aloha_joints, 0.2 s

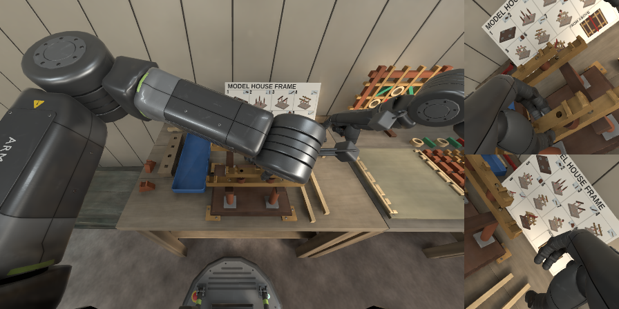R joints 107 78 -89 122 87 -66 21, 428 -292 1022, -1 0 -100, 91 42 0, 38, tips 15 20 125, 24 74 125, 6 73 126, -10 40 66, -21 39 59. L joints 113 1 -92 116 74 -97 115, 346 -84 1008, 0 2 -100, -100 -2 0, 17, tips 15 -29 124, 25 -61 126, 7 -61 125, -10 -43 56, -22 -42 51. Torso joints 262. Base. Head 0 45. Camera 106 -3 1348, 66 0 -75, 0 -100 0
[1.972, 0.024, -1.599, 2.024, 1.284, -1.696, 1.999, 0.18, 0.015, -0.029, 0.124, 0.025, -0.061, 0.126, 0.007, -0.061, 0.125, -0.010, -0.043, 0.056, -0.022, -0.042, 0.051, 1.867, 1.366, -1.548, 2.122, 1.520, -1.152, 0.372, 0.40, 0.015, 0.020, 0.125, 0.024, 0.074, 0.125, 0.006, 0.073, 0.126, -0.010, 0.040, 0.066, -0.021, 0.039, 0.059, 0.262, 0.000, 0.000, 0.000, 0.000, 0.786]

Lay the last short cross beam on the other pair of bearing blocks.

[1.965, 0.022, -1.608, 2.024, 1.275, -1.693, 2.002, 0.02, 0.016, -0.044, 0.120, 0.023, -0.053, 0.123, 0.006, -0.055, 0.122, -0.011, -0.043, 0.056, -0.022, -0.042, 0.051, 1.866, 1.366, -1.548, 2.122, 1.520, -1.152, 0.372, 0.40, 0.015, 0.020, 0.125, 0.024, 0.073, 0.125, 0.006, 0.073, 0.126, -0.010, 0.041, 0.066, -0.021, 0.039, 0.059, 0.262, 0.000, 0.000, 0.000, -0.001, 0.783]
